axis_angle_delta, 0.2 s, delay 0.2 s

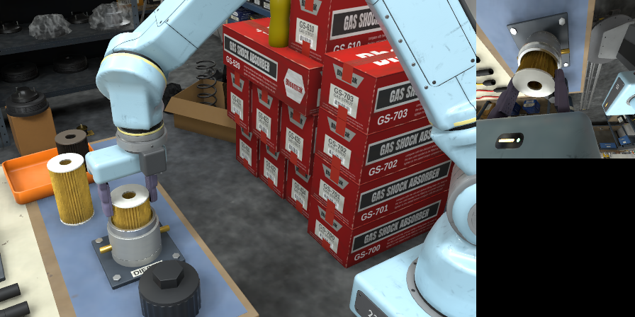R 431 -304 106, 1 -1 -100, -100 -5 -1, 57. Base. Camera 602 270 524, -42 -74 -52, -87 50 0

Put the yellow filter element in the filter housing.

position: 0.0 0.0 -1.2; rotation: 0.16 0.98 0.07 0.3; gripper: 4.7
base: 0.0 0.0 0.0
